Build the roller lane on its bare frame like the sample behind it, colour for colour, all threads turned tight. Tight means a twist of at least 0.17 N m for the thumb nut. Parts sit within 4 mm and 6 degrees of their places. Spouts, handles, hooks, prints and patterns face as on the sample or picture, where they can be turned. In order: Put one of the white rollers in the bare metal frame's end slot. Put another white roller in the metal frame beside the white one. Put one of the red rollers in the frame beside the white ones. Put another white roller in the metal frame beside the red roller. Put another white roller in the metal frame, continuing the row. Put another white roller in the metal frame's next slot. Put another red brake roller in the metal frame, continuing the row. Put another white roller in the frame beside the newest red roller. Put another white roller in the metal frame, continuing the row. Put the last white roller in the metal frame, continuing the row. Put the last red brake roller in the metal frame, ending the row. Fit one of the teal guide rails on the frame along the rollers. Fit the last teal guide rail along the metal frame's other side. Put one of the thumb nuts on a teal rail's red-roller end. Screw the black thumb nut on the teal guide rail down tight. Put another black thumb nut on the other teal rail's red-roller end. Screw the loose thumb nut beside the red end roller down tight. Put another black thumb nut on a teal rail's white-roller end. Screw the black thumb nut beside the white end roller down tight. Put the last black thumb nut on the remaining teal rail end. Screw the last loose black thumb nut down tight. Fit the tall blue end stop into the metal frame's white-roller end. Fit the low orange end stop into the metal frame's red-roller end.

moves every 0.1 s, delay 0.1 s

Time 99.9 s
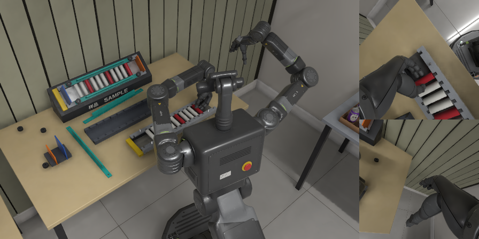C545 R582748608500600500455500589096t515488623i521606624m504606625r487607622l472604602e651743558 L534803572453579461439439450023t514472624i523436625m506433625r490457556l478458551e483751529

L456487477505500495500t501492498i500504499m500504499r500501506l501501505
L446494472505499494500t500499500i500501500m500501500r500500502l500500502
L445497471505499494500t501494499i499504499m500503499r500499500l500499500e434506468
L447497471505499493500t501491497i499506498m500505498r500500497l500499498e439505463
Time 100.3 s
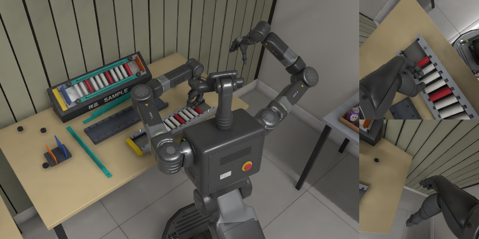C545 R582748608500600500455500589096t515488623i521606624m504606625r487607622l472604602e651743559 L520796565458584465435445447015t515467623i524438625m506436625r490460565l479461558e463749522

L448498471505500494500t500502500i500499500m500501500r500500501l500500501e444506459
L448498471505500494500t499506501e448508455
L447499472504500494500r500500502l500500502e452510451
L446498472504500494500m500499501e456510447
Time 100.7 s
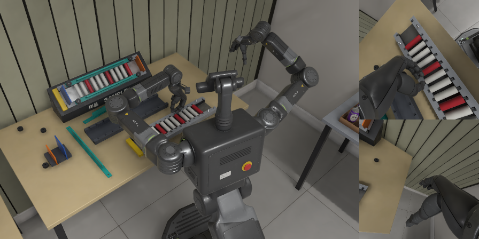C545 R582748608500600500455500589096t515488623i521606624m504606625r487607622l472604602e652743558 L500796555466590472431455443013t515467623i523439625m506438624r490460566l478461559e439751506

L446497472505500494500t500501501l501500500e461509443
L446498471505500494500e466509440
L447498472505499494500
L447498471504499494500
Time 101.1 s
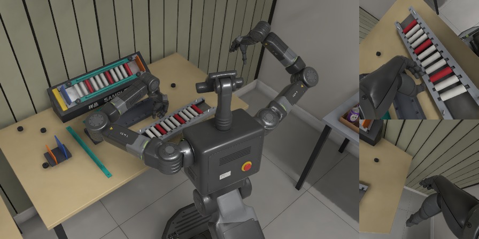C545 R582748608500600500455500589096t515488623i521606624m504606625r487607622l472604602e652743558 L479796544474594478428466440018t515470624i524437625m506437625r490460566l479461560e423755484

L447498472505500494500
L447498472505500494500
L447499472505500494500
L447499472505500494500
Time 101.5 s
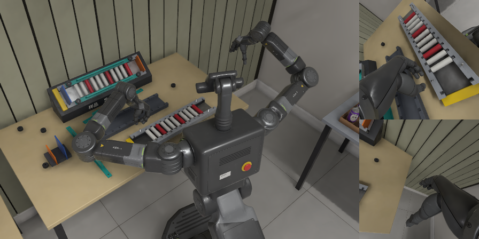C545 R582748608500600500455500589096t515488623i521606624m504606625r487607622l472604602e652743558 L458796534482597484426476437018t515470625i524437625m506437625r490460566l479461560e416758459

L447499472505500494500
L447498472505499494500
L446498472505499494500
L447498472505500494500
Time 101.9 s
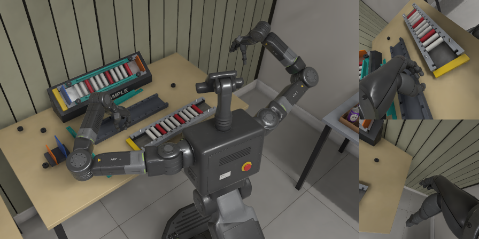C545 R582748608500600500455500589096t515488623i521606624m504606625r487607622l472604602e652743558 L438795523490599491425487436018t515470625i524437625m506437625r490460566l479461560e416759439

L448498472505500494500
L448499472505500495500
L448501472505500495500
L453505475505500495500
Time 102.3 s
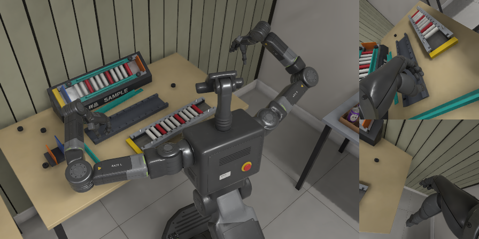C545 R582748608500600500455500589096t515488623i521606624m504606625r487607622l472604602e652743558 L414795511500600500424500435018t515470625i524437625m506437625r490460566l479461560e418758426

L460509479504500495500
L474513486
L488515493
L497511498
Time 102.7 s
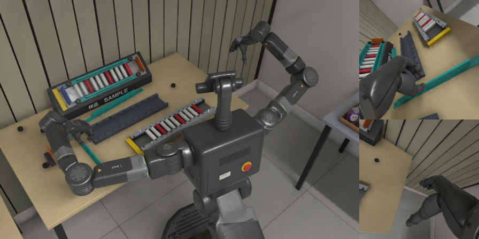C545 R581748608500600500455500589096t515488623i521606624m504606625r487607622l472604602e652743558 L401798504506600505425507435018t515470625i524437625m506437625r490460566l479461560e419759425

L500504500500500500500
L501499500
hold
hold
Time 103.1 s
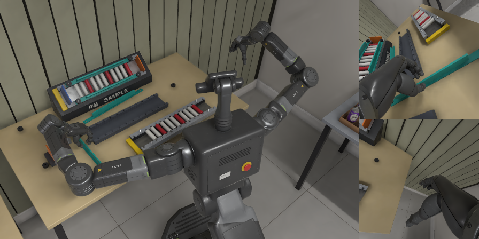C545 R582748608500600500455500589096t515488623i521606624m504606625r487607622l472604602e652743558 L400801504506600504424507435018t515470625i524437625m506437625r490460566l479461560e419759426

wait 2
L502499500
hold
L501499500
hold
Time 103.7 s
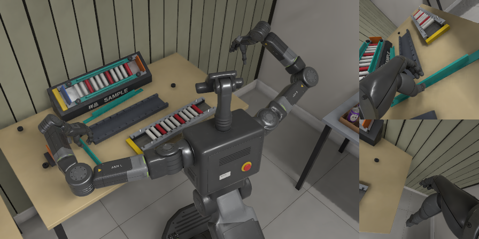C545 R582748608500600500455500589096t515488623i521606624m504606625r487607622l472604602e652743558 L400801504506600504424507435018t515470625i524437625m506437625r490460566l479461560e419759425

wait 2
L502505501e500497499
L503512502
L503516501
L502515500
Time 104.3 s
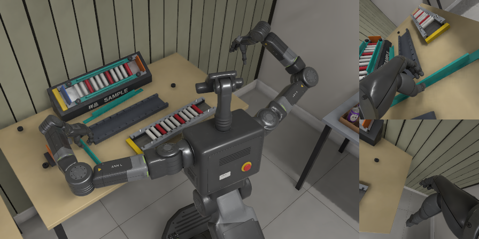C545 R582748608500600500455500589096t515488623i521606624m504606625r487607622l472604602e652744558 L401805505506600504424507435018t515470625i524437625m506437625r490460566l479461560e419759426

L501509500
L501503500
hold
Lt500496500i500502500m500503500
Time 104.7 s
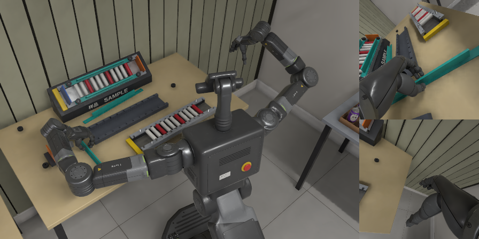C545 R581748608500600500455500589096t515488623i521606624m504606625r487607622l472604602e652744558 L401808505506600504424507435018t515470625i524437625m506437625r490460566l479461560e418759426

Lt500494500i500504500m500505500
Li500504500m500505500
Lt500495500i500504500m500505500
Lt500495500i500505500m500505500
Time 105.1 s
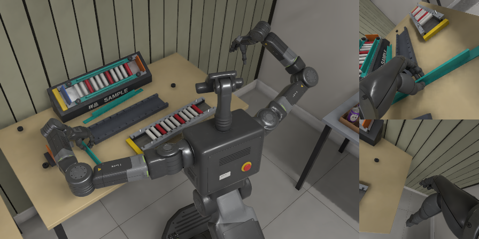C545 R582748608500600500455500589096t515488623i521606624m504606625r487607622l472604602e652744558 L401808505506600504424507435009t515465625i524440625m506441625r490460566l479461560e419759426

Lt500495500m500505500
Lt500499500i500505500m500501500
Lt500497499i500501500m500502499
Lt501490497i499503499m500505498r500500499l500500499
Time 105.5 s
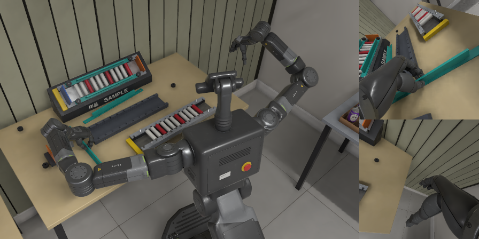C545 R582748608500600500455500589096t515488623i521606624m504606625r487607622l472604602e652744558 L401808505506600504424507435004t515463625i524445626m506444626r490460566l479461560e419759426

Lt502483494i498506497m499508496r500500497l500500497
L500498499t502480492i498508496m499509495
L500491499m499509495r500500497l501500497
L500481499t502482493i498509497m500510496r500500497l501499498
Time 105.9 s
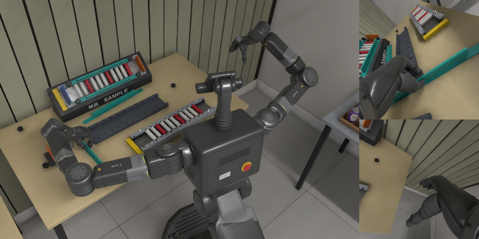C545 R581748608500600500455500589096t515488623i521606624m504606625r487607622l472604602e652744558 L401808505506600504424507435001t515461624i524445625m506445625r490460563l479461557e419759426

L500471499l501499498
L500465498r500500497l500500498
L500461498
L502462501500499501500r500499497l500500498
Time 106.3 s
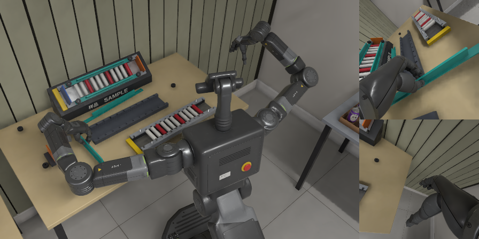C545 R582748608500600500455500589096t515488623i521606624m504606625r487607622l472604602e652744558 L401797504506600504424507435001t515461624i523445625m507445626r490460560l479460554e418758426

L515472511500493500500
L529484523500486500500
L540493531500481500500m498510495r500499498l500499498
L544496533501479500500
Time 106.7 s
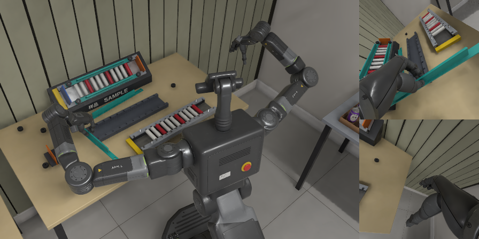C545 R581748608500600500455500589096t515488623i521606624m504606625r487607622l472604602e652744558 L407788510505600505433507426001t515461624i523445625m507445626r490459558l479460553e419757425

L546498531501479500500
L547499530501479500500r499499499l500499499
L548499528501479500500
L550498526501479499500
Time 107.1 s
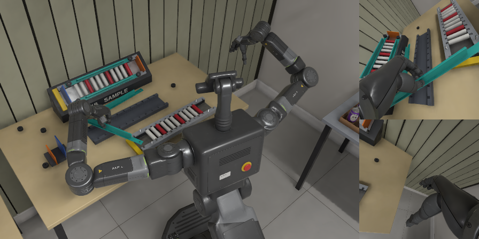C545 R582748608500600500455500589096t515488623i521606624m504606625r487607622l472604602e652744558 L425788523502600506456507410001t515461624i523445626m506446626r490458556l478459551e419757424

L550498522501479499500e496498515
L551498520500479499500e494497521
L552498518500479500500
L552499517500478500500
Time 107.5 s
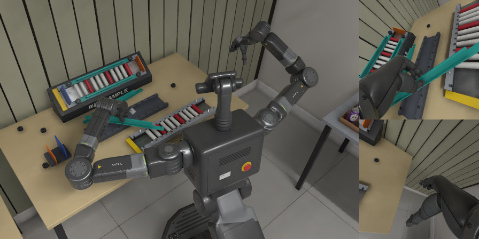C545 R582748608500600500455500589096t515488623i521606624m504606625r487607622l472604602e652744558 L445787532501600507483507402001t515461624i523445626m506446626r490458556l478458551e417757430

L553498514501478499500
L554498512501478499500
L555498510501479499500
L557499508501479500500
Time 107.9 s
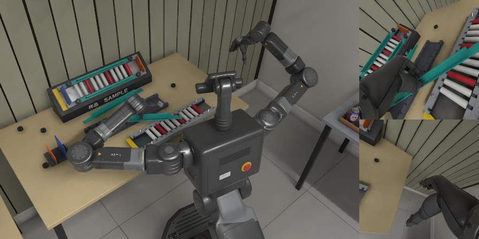C545 R582748608500600500455500589096t515488623i521606624m504606625r487607622l472604602e651744559 L465787537499600507511507401001t515461624i523445626m506446626r490458556l478458551e415756449

L558499505500478500500
L559498503500478500500e533480591
L561498501500479499500t501482494r500499500e547463586
L560499499500480500500e557450576
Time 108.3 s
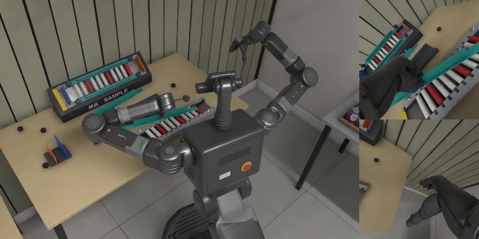C545 R582748608500600500455500589096t515488623i521606624m504606625r487607622l472604602e652744559 L488787540497600507539508408001t515461624i523445626m506446626r490458556l478458551e423753483

L556504497500481500500e564450564
L548509496500483500500e563454548
L532514497500488499500e547466528
L516515498500494499500e528479513
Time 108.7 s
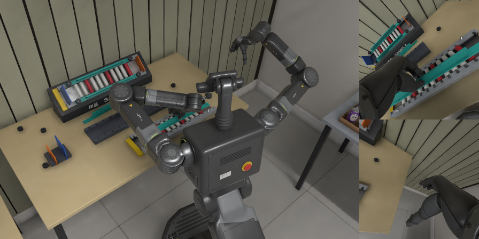C545 R582749608500600500455500589096t515488623i521606624m504606625r487607622l472604602e652744558 L509790539495600507560509420001t515461625i523445626m506446626r490457556l478458551e446734509

L504511498500498499500e511491504
Le503500502
hold
hold
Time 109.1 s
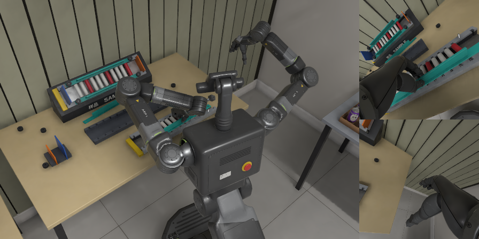C545 R582748608500600500455500589096t515488623i521606624m504606625r487607622l472604602e651743559 L511794539495600506563508422001t515461625i523445626m506446626r490457556l478458551e453729512

hold
hold
hold
L499499498
hold
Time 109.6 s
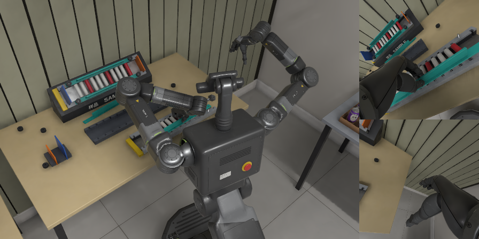C545 R582748608500600500455500589096t515488623i521606624m504606625r487607622l472604602e652743558 L511793539495600506562508422001t515461625i523445626m506446626r490457556l478458551e453729512

L499499498
hold
hold
L499499496500502500500e499495498
L498500494500503500500t500482493i499508497e497491495
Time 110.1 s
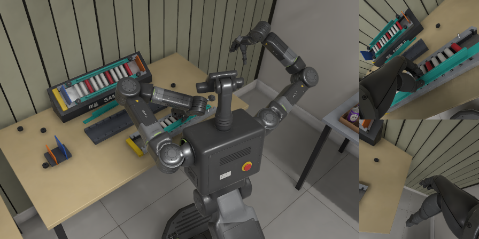C545 R582748608500600500455500589096t515488623i521606624m504606625r487607622l472604602e652743558 L511794538495600506562508422001t515461625i523445626m506446626r490457556l478458551e453729512

L498500494500503500500e499493496
L499499497e498497498
Le500500500
hold
